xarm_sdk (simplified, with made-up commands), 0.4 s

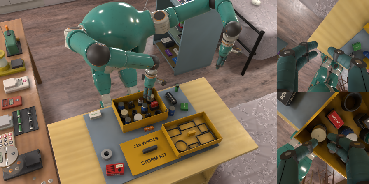R 367 67 789, 0 -1 -100, 77 -64 0, 20, tips 0 -19 146, 12 18 147, -12 17 147. L 410 446 922, -2 0 -100, 61 -79 -1, 21, tips 0 19 144, 12 -19 146, -12 -19 146. Base. Camera 1184 -362 1893, -59 26 -76, 37 93 3
right.set_servo_cartesian([366.5, 67.2, 789.0, 179.9, 0.3, 50.3])
right.set_gripper_position(135)
right.move_thumb(0.0, -19.5, 145.7)
right.move_index(11.5, 18.0, 147.0)
right.move_middle(-11.5, 17.3, 146.9)
left.set_servo_cartesian([410.1, 446.3, 921.9, -179.2, 1.0, 37.9])
left.set_gripper_position(143)
left.move_thumb(0.0, 19.1, 144.4)
left.move_index(11.5, -18.9, 145.9)
left.move_middle(-11.5, -19.5, 145.8)
base.move(0.0, 0.0, 0.0)

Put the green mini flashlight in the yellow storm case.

right.set_servo_cartesian([380.4, 4.9, 820.0, 179.7, 0.3, 67.9])
right.set_gripper_position(117)
right.move_thumb(0.0, -17.8, 145.6)
right.move_index(11.5, 16.9, 146.5)
right.move_middle(-11.5, 17.1, 146.7)
left.set_servo_cartesian([387.8, 378.3, 886.7, -178.7, 4.7, 31.9])
left.set_gripper_position(148)
left.move_thumb(0.0, 20.2, 145.6)
left.move_index(11.5, -19.0, 146.4)
left.move_middle(-11.5, -19.2, 146.4)
base.move(0.0, -0.2, 0.0)
